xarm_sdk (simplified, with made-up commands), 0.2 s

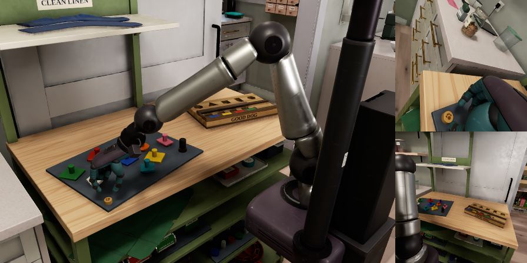R 410 438 59, 3 4 -100, 60 80 5, 17, tips 15 25 124, 15 69 126, 6 43 74, -10 40 66, -21 39 59. Base. Camera -322 758 625, 67 -59 -45, -66 -75 2
arm.set_servo_cartesian([409.7, 438.0, 58.6, 177.3, -0.2, 143.2])
arm.set_gripper_position(147)
arm.move_thumb(14.8, 24.8, 124.2)
arm.move_index(14.7, 69.5, 125.8)
arm.move_middle(6.3, 43.3, 74.0)
arm.move_ring(-9.8, 40.3, 65.9)
arm.move_little(-21.3, 38.6, 59.5)
base.move(0.0, 0.0, 0.0)

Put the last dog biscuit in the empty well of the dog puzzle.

arm.set_servo_cartesian([408.9, 439.1, 54.8, 177.0, -0.2, 143.2])
arm.set_gripper_position(148)
arm.move_thumb(15.0, 24.6, 124.3)
arm.move_index(14.5, 69.3, 125.8)
arm.move_middle(6.3, 43.6, 73.6)
arm.move_ring(-9.9, 40.5, 65.4)
arm.move_little(-20.5, 38.8, 59.1)
